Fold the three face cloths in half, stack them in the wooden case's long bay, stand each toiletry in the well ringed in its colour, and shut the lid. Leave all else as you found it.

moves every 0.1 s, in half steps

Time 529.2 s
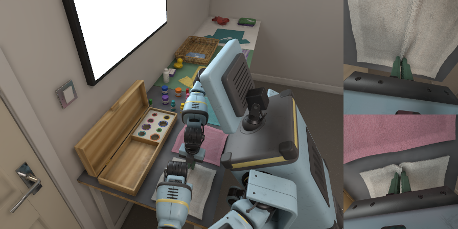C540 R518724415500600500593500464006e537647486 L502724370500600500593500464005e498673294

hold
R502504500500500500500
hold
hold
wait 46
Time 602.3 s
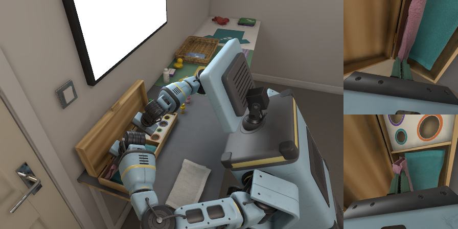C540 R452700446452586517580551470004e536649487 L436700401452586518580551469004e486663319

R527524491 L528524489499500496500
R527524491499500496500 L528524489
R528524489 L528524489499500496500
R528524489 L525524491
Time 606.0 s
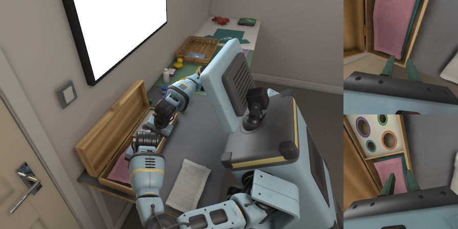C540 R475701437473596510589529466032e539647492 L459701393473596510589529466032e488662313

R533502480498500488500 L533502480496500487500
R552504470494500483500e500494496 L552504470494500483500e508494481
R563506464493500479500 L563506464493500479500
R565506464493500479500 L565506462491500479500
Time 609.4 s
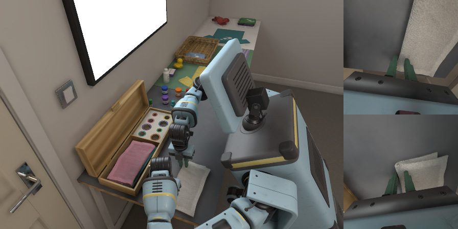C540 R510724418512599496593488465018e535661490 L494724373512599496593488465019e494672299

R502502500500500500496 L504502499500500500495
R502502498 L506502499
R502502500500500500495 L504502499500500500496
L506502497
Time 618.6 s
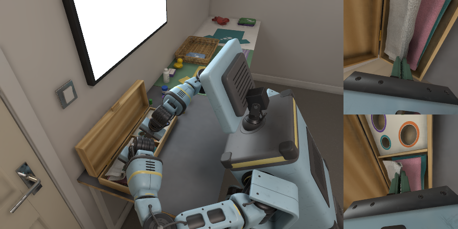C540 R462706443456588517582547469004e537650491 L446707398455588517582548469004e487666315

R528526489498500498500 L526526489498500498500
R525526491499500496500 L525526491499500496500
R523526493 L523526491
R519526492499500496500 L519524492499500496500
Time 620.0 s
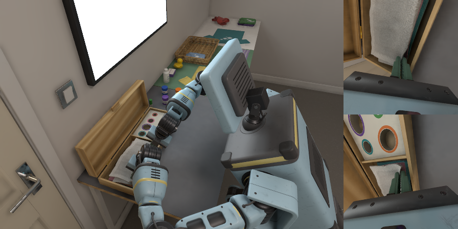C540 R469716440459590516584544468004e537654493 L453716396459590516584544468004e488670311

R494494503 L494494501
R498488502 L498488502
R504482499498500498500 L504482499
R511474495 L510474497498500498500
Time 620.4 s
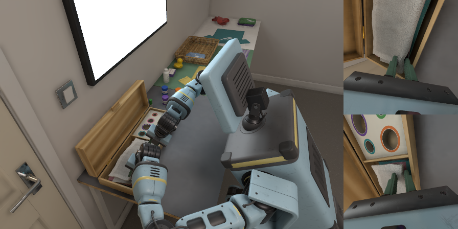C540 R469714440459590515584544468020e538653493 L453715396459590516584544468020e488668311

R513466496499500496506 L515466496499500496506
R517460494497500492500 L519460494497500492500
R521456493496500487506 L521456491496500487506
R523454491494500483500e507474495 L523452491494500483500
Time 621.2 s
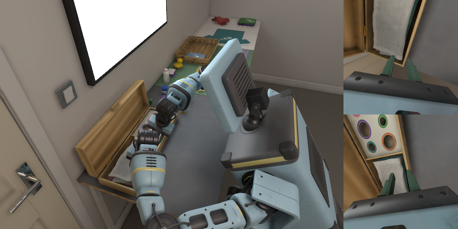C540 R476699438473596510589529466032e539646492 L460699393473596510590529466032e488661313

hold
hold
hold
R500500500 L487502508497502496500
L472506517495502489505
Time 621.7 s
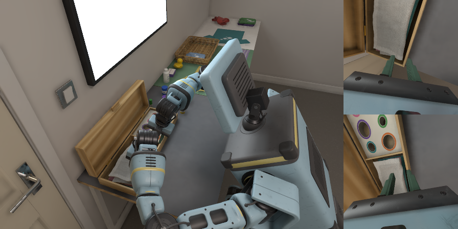C540 R476699438473596510589529466032e539646492 L460699393473596510590529466032e488661314

L457514525494504485500
L448518528494504483507e485500555
L448522528494504483500e487498559
L453524524494502485500
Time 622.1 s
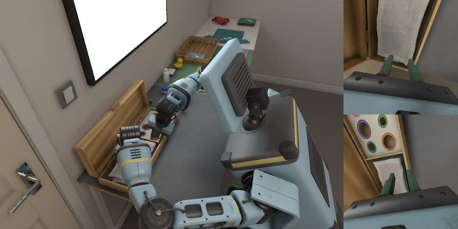C540 R476699438473596510589529466032e539646492 L449703399486599506591515462040e484661326

L461528521494502487500
L466532518496502487500
L468536514495502489500
L470538512495502491500
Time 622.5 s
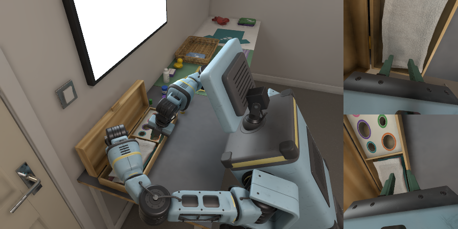C540 R476699438473596510589529466032e539646492 L441710403496600501592504461040e483664337

L478534511497502494500
L485530508499500496500
L492524503500500498500
L498520502
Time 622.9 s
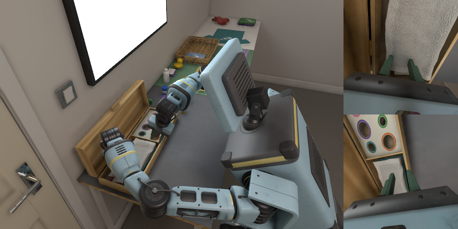C540 R476699438473596510589529466032e539646492 L437716405500600500592500460040e482668343

L498514500
L498512500
L500510500
L500508500
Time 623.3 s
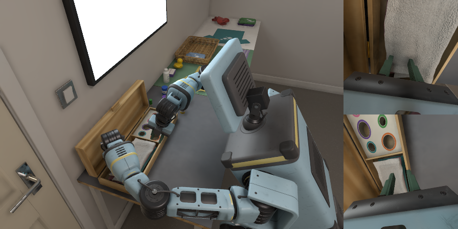C540 R476699438473596510589529466032e539646492 L437719405500600500591500460040e482669343

hold
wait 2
L500502500
L500500500
L500500498
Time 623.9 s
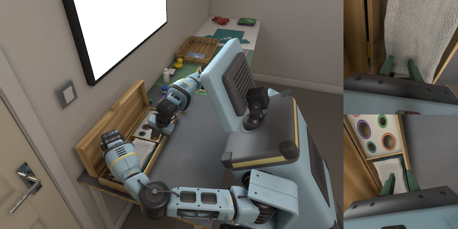C540 R476699438473596510589529466032e539646492 L437719405500600500591500460040e482669343

L500500496500498500500
L501502494500496500500
L501502492500496500500
L501502492500496500500
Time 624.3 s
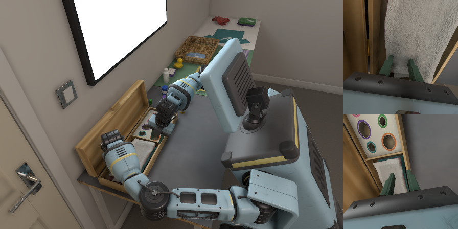C540 R476699438473596510589529466032e539646492 L437718404500600500592500461040e482669342

L501502490498494500500
L499502490
L499502490500496500500
L501502490500496500500
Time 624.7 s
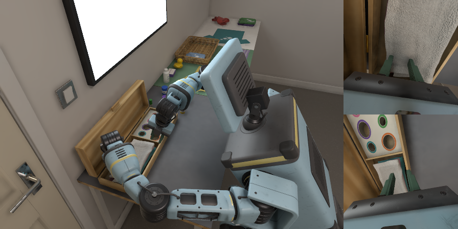C540 R476699438473596510589529466032e539646492 L437718402500600500593500465040e482669340

L501504492500496500500
L500502496
L500502498
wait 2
L500502500
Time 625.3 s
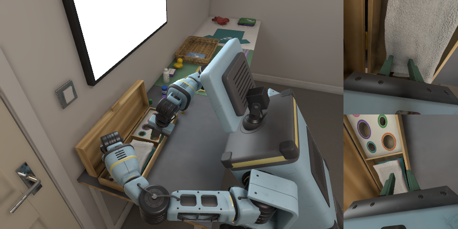C540 R476699438473596510589529466032e539646492 L437718402500600500594500466040e482669339

L498502502500502500500
L497502506500504500500
L497502508500506500500
L495502509500506500500
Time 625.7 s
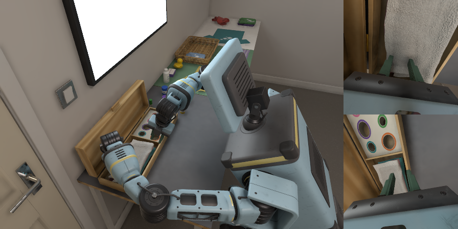C540 R476699437473596510589529466032e539646492 L437718402500600500593500463040e482669340

L495502509500506500500
L495502509500506500500
L497502510500506500500
L497502512500506500500
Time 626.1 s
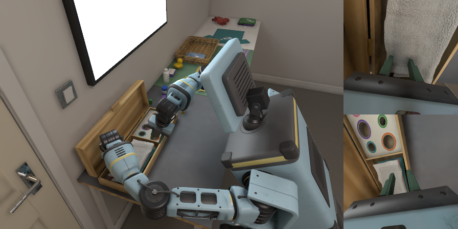C540 R476699437473596510589529466032e539646492 L436718404500600500592500460040e482669343

L497502512500506500500
L495502507500504500500
L497502506500504500500
hold
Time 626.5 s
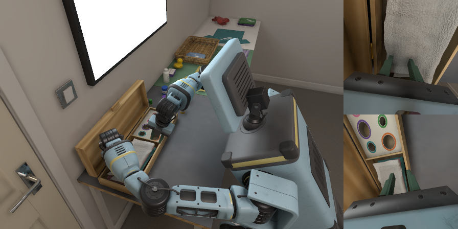C540 R476699437473596510589529466032e539646492 L435718406500600500590500456040e482669345

hold
L500494502
L498486502502498502492
L492480499503496506500
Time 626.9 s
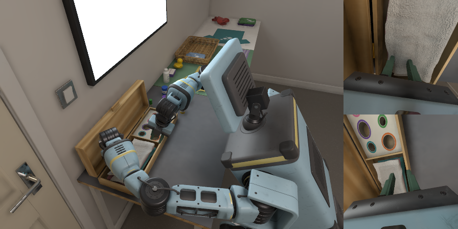C540 R476699438473596510589529466032e539646492 L435717406499600500590501457032e482668346

L486476496505492511497e500480484
L482478496506490515500
L482484496506488515500
L488494497505492509500
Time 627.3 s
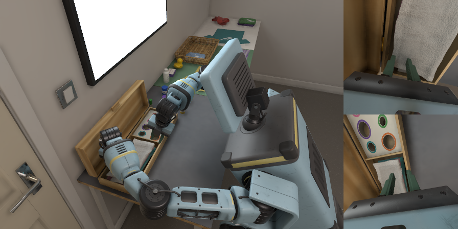C540 R476699438473596510589529466032e539646492 L432713405490599503592510463029e482665341

L496498500
hold
hold
L494502497
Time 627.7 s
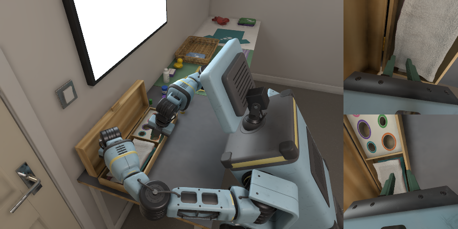C540 R476699438473596510589529466032e539646492 L431713405489599504593512464029e482665341

L486504496498500498500
R500500500 L480508496497500494500
L478508495497500494500
L484510496499500496500
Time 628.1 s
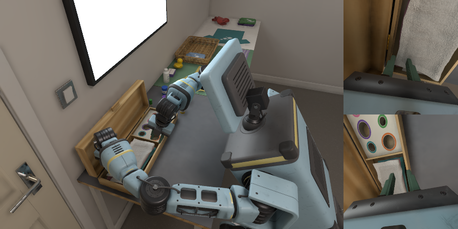C540 R476699438473596510589529466032e539646492 L427714404493600503593508464029e482666345

L488508499
L494510499
L496510500
L498510500
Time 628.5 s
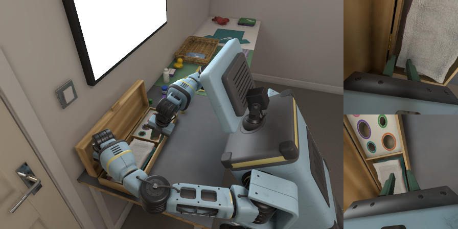C540 R476699438473596510589529466032e539646492 L426716404493600503593508464029e482667347

L500510500
L500512500
L498512500
L500508500
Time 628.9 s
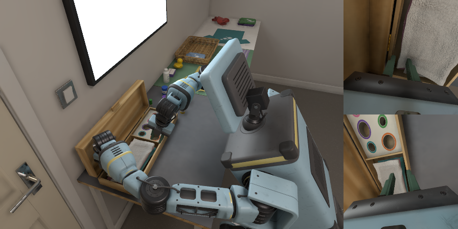C540 R476699438473596510589529466032e539646492 L426718404493600503593508464029e482668347

L500508500
hold
hold
hold
L500502500500500498497
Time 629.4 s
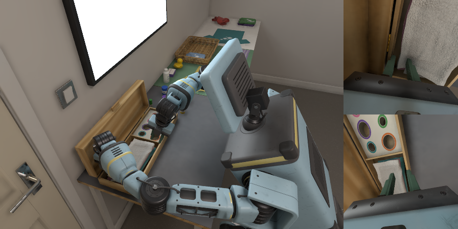C540 R476699438473596510589529466032e539646492 L426719404493600503593507464029e482669347

L502502498500500498493
L504502499
L504500499500500502495
L504500499
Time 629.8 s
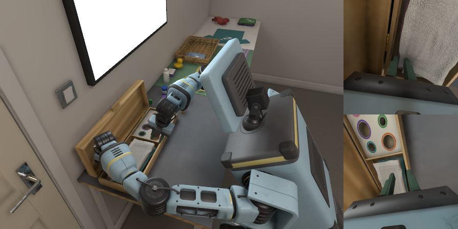C540 R476699438473596510589529466032e539646492 L427719404493600503593507464017e482669346

L504500499500500500495
L504502499
L504502499500500500497
L504502499
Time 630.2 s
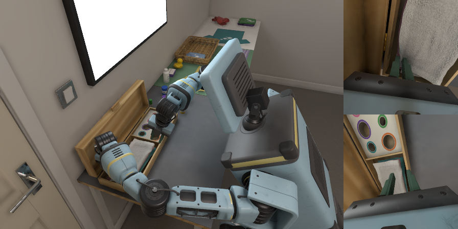C540 R476699438473596510589529466032e539646492 L428718403493600502593507464009e482669344

L504500499500500500495
L504500499
L504502499
hold
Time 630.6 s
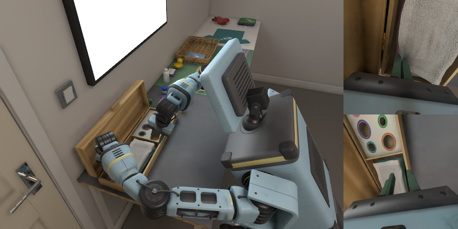C540 R476699438473596510589529466032e539646492 L429718403493600503593507465003e482669343

hold
L500502500500500500490
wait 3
L500498500
L502494498498500498500
L502492498
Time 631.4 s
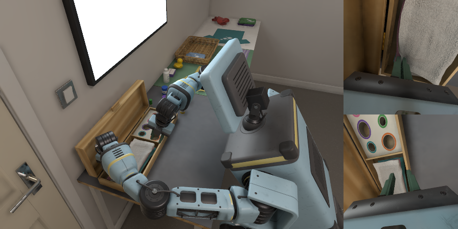C540 R476699438473596510589529466032e539646492 L429718403493600502593507465003e482668343

L502488500
L502486498500500498500
L502488498
L502490496
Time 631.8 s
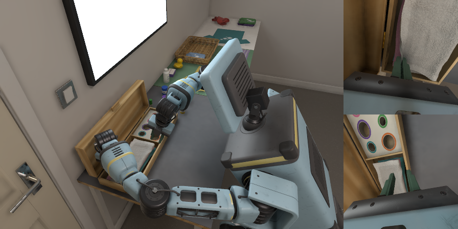C540 R476699438473596510589529466032e539646492 L429715403494600502593506465003e482667343

L505490495498498498500
L505488493498496498500
L503490492500496498500
L503492488500494498500
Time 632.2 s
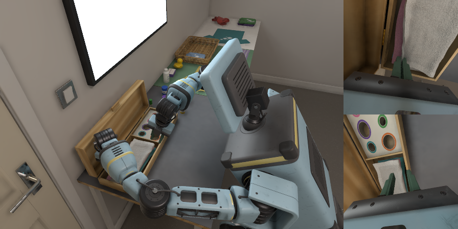C540 R476699438473596510589529466032e539646492 L430713401495600501594505466003e482666342

L504494486498494498500
L506498487499494496500
L506500487499492496500
L506504487499492496500
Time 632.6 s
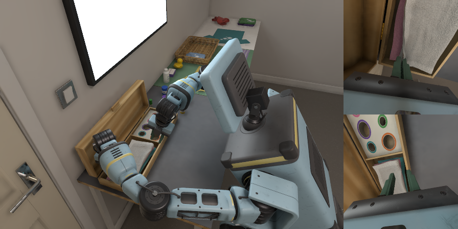C540 R476699438473596510589529466032e539646492 L431712398498600500596502471003e482666340

L505504489499494496500
L505506493499496496500
L502508496
L502512498e500496496
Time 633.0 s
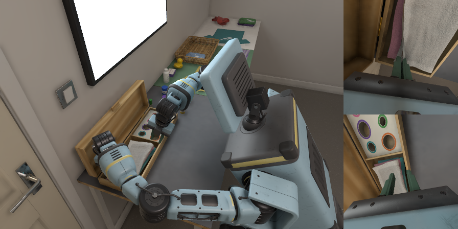C540 R476699438473596510589529466032e539646492 L432713397500600500597500474003e482667339

L500514498e500496496
L500510498e500502496
L500508500e500508498
hold
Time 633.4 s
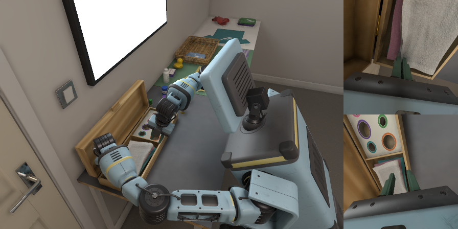C540 R476699438473596510589529466032e539646492 L432716396500600500597500474003e482667338

hold
hold
hold
L496500501500500500515
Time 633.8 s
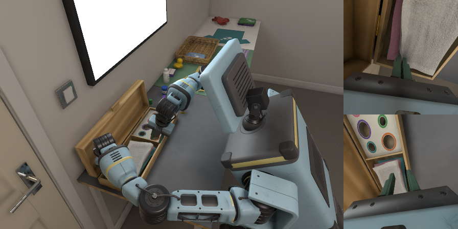C540 R476699438473596510589529466032e539646492 L432716396500600500597500474003e482667338

L492496503500500500521
L492486503502498502500
L496474501501500504504
L504464502503504508500
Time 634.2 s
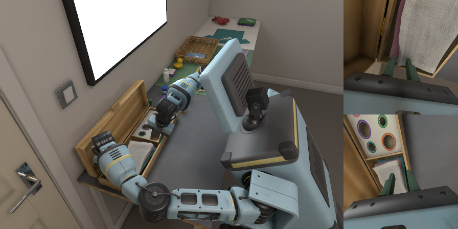C540 R476699438473596510589529466032e539646492 L431713397499600500597501474028e482666339

L513456506504508513500
L527454509506508517500
L541454513505508521500
Re500500500 L555462511505510521500e510480449
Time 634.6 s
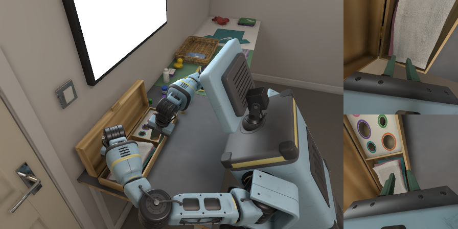C540 R476699438473596510589529466032e539646492 L438703399484599505593517468028e483662332

L557470509508510519503e510482451
L538484505504506513500
hold
hold
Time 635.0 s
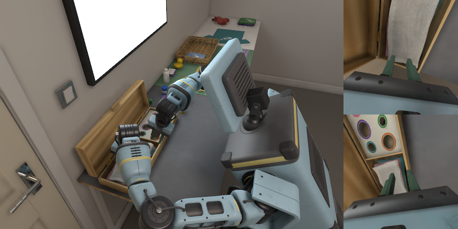C540 R476699438473596510589529466032e539646492 L444700400477597508590525465031e485660325

hold
hold
hold
R506500515502492498500
R514500534503484494503
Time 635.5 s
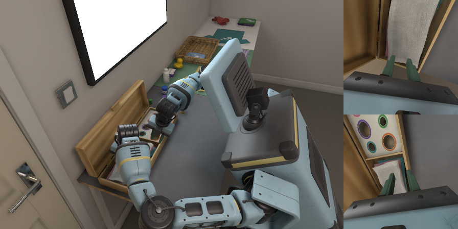C540 R477699439473596510590529468032e540646493 L444700400477597508591524465031e485660325

R524498553505476493500
R530498566507470491500
R531498570507466491500
R531498572507466491500
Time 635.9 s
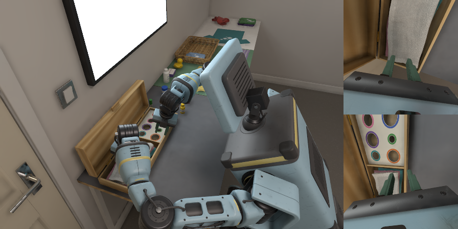C540 R482698452477597509596524489035e546647505 L444700400477597508591524465031e485660325

R531500574507466493500
R533500575507468493503
R533500577509468493500e548502550
R531498576509468493500e551498547
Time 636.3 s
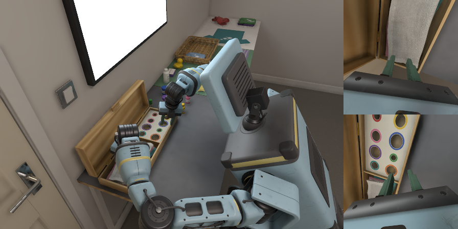C540 R489698468480597509597519515038e556649517 L444700400477597508591524465031e485660325

R531498576507468493500
R533500577507468495500
R533502577509470495500
R531500576509470495504
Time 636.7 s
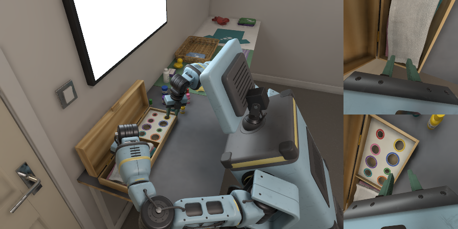C540 R496698483481598510592514535038e567651526 L444700400477597508591524465031e485660325

R531498576509470495500 L500500500
R530500578507470495505
R530500578506470497500e557510529
R530500580508470497500e561508528
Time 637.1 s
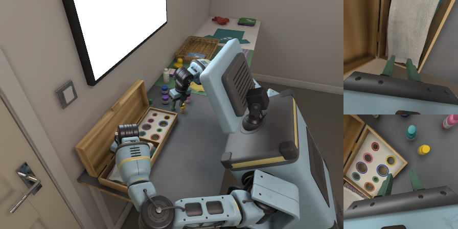C540 R503698502482598511581508558043e580654534 L444700400477597508591524465031e485660325

R530498578508470497500e556510523
R530500578507470495503e554514521
R530500580506470497500e554516519
R530500580506470497500e554516517
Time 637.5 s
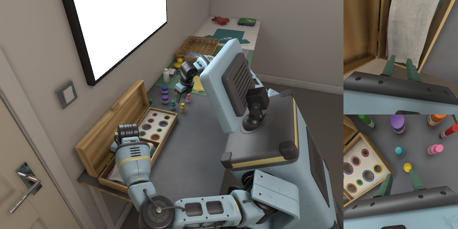C540 R510698519482598512566503575046e592656538 L444700400477597508591524465031e485660325

R530504580506470497500e549514512
R530512578504470497503
R530520580502470498500
R530526578500472500500
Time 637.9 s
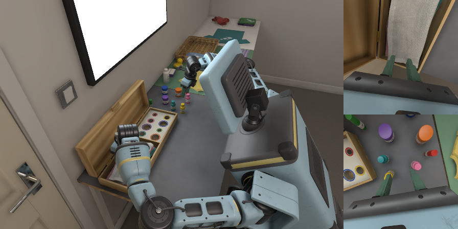C540 R517700536481598511547499588049e602661541 L444700400477597508591524465031e485660325

R526526564498478500500
R519518545498484498500
R507510523500490500500
hold
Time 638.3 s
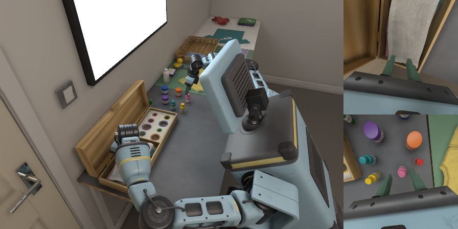C540 R521704546481598507536500593049e608664542 L444700400477597508591524465031e485660325

R500500500
hold
hold
R502508498
R504516499
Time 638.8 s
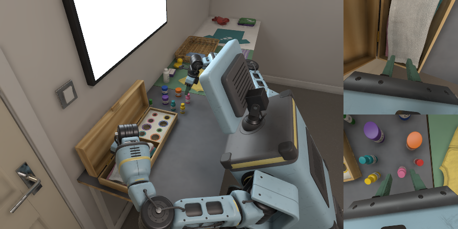C540 R521705546480598507535500594049e608664542 L444700400477597508591524465031e485660325

R504526499
R502532498
R500532498
R500532500
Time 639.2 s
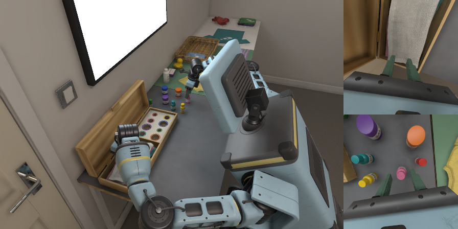C540 R522711546480598507535500594049e609666542 L444700400477597508591524465031e485660325

R500530500e502500498
R500528500
R500520500
R500516500
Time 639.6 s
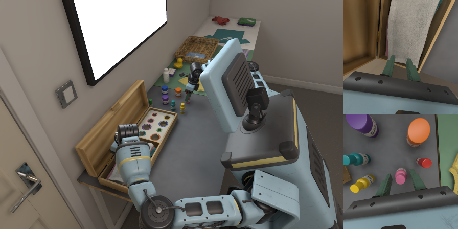C540 R522717546480598507535500594049e610667542 L444700400477597508591524465031e485660325

R500506500
hold
R500500500500500500496
hold
